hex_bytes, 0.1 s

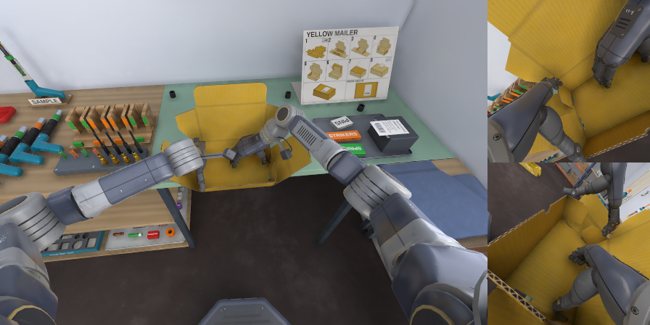R 18 624 495, -3 99 11, -99 -2 -13, 92, tips 14 -8 124, 19 99 125, 4 98 125, -12 99 122, -28 99 105. L -132 571 432, -1 100 4, 13 4 -99, 96, tips 15 36 106, 21 -130 107, 5 -129 109, -13 -131 104, -31 -125 83. Base. Camera 1399, 0 78 63, 100 0 0

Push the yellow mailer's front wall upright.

8038037FD8008008003468008008008008008008008008008008008008008008008337F680B82C7F774B0008008008008008008008007F1804800800800800800800800800800
